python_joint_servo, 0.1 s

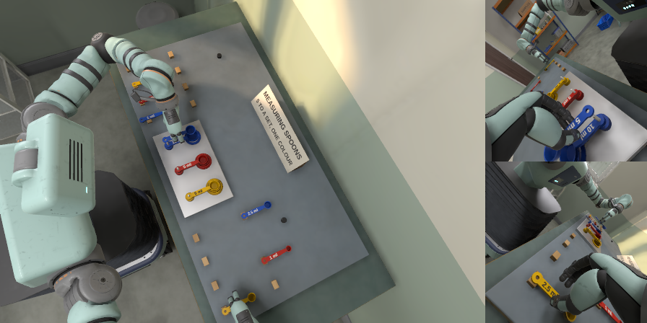R joints 65 119 -54 97 -57 93 54, 452 -441 51, 0 0 -100, 0 100 0, 24, tips 13 21 105, 18 58 105, 4 58 105. L joints 87 66 -35 119 -100 92 135, 482 98 90, 0 0 -100, 1 100 0, 9, tips 14 -28 104, 18 -49 105, 4 -50 105. Torso joints 51. Base. Camera 478 -265 898, 19 24 -95, 90 -42 8
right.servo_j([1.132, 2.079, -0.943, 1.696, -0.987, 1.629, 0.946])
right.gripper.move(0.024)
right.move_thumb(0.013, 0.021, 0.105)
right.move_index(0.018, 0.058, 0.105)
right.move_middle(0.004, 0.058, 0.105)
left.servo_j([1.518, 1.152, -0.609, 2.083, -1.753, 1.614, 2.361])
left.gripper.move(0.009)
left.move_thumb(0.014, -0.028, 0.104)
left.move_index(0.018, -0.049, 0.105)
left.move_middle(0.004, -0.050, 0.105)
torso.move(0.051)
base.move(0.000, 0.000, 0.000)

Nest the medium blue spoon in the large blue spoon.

right.servo_j([1.122, 2.070, -0.953, 1.701, -0.979, 1.602, 0.946])
right.gripper.move(0.025)
left.servo_j([1.504, 1.147, -0.617, 2.085, -1.763, 1.601, 2.360])
left.gripper.move(0.000)
left.move_thumb(0.016, -0.041, 0.100)
left.move_index(0.017, -0.041, 0.103)
left.move_middle(0.003, -0.046, 0.104)
